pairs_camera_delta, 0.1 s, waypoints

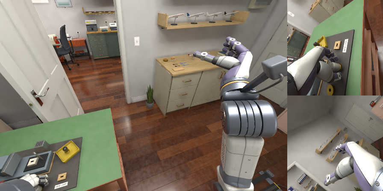R 210 -142 352, -42 -70 58, 90 -40 17, 96, tips 15 -12 123, 21 106 124, 4 106 125, -13 107 122, -28 104 102. L -527 472 591, -10 73 68, -55 53 -65, 38, tips 15 -20 124, 24 -73 125, 7 -73 125, -10 -40 66, -21 -39 60. Base. Camera 778, 0 -77 -63

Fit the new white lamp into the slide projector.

R: position x=+0 y=+0 z=+0 | L: position x=+0 y=-1 z=-1 rotation rx=+0.0 ry=-0.7 rz=+0.0 grip=-6 thumb thumb_x=+0 thumb_y=-5 thumb_z=+0 index index_x=+0 index_y=+5 index_z=+0 middle middle_x=+0 middle_y=+5 middle_z=+0 ring ring_x=+0 ring_y=+0 ring_z=+0 little little_x=+0 little_y=-1 little_z=+0 | base forward=+0 left=+0 turn_left=+0.0
